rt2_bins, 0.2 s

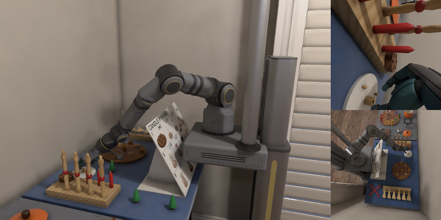R 590 215 45, 56 -32 -77, 50 86 0, 19, tips 12 18 105, 13 61 106, 5 37 62. Base. Camera -5 1032 537, 27 -93 -25, -96 -28 0

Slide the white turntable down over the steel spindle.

0 136 124 118 126 128 126 197 128 128 128 128 128 128 128 128 128 128 128 128
